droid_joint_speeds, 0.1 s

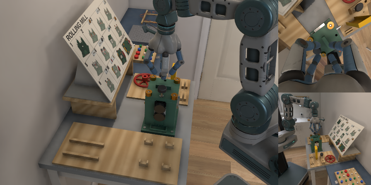R joints -81 73 5 101 0 74 139, 425 215 242, -1 0 -100, -65 -76 0, 41, tips 0 -30 157, 30 0 157, 0 30 158, -30 0 157. Torso joints 590. Base. Camera -187 835 849, 60 -49 -63, -63 -77 0

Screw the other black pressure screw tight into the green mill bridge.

[0.55, -0.23, 0.16, -0.25, 0.07, 0.09, -2.13, 0.75, 0.000, 0.000, 0.000, 0.000, 0.000, 0.000, 0.000, 0.000, 0.000, 0.000, 0.000, 0.000, 0.000, 0.000, 0.000, 0.00]
